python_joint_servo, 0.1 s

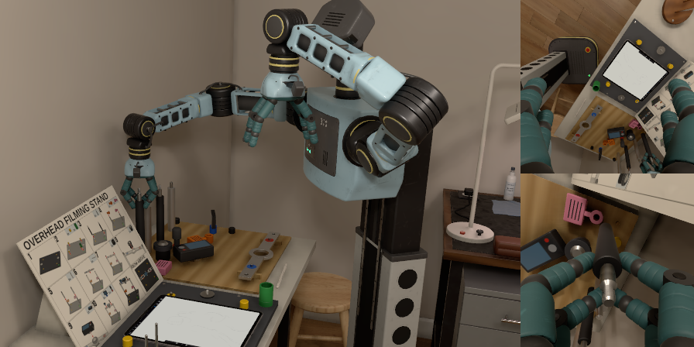R joints 88 53 -96 86 -92 82 -134, 529 -302 199, 1 -1 -100, 97 -23 1, 17, tips 19 -17 129, 19 17 130, -19 5 126, -19 -5 126. L joints 153 61 -107 116 -45 111 59, 312 235 512, 0 0 -100, 100 0 0, 112, tips 19 66 131, 19 -66 131, -19 -66 131, -19 66 131. Torso joints 744. Base. Camera 752 1418 820, -31 -91 -29, -95 31 4
right.servo_j([1.531, 0.934, -1.674, 1.504, -1.600, 1.429, -2.338])
right.gripper.move(0.017)
right.move_thumb(0.019, -0.017, 0.129)
right.move_index(0.019, 0.017, 0.130)
right.move_middle(-0.019, 0.005, 0.126)
right.move_ring(-0.019, -0.005, 0.126)
left.servo_j([2.668, 1.068, -1.872, 2.032, -0.793, 1.930, 1.031])
left.gripper.move(0.112)
left.move_thumb(0.019, 0.066, 0.131)
left.move_index(0.019, -0.066, 0.131)
left.move_middle(-0.019, -0.066, 0.131)
left.move_ring(-0.019, 0.066, 0.131)
torso.move(0.744)
base.move(0.000, 0.000, 0.000)

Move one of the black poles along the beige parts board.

right.servo_j([1.553, 1.107, -1.667, 1.845, -1.618, 1.465, -2.171])
right.gripper.move(0.003)
right.move_thumb(0.019, 0.010, 0.115)
right.move_index(0.019, -0.023, 0.103)
right.move_middle(-0.019, -0.021, 0.107)
right.move_ring(-0.019, 0.022, 0.107)
left.servo_j([2.667, 1.068, -1.873, 2.032, -0.794, 1.930, 1.031])
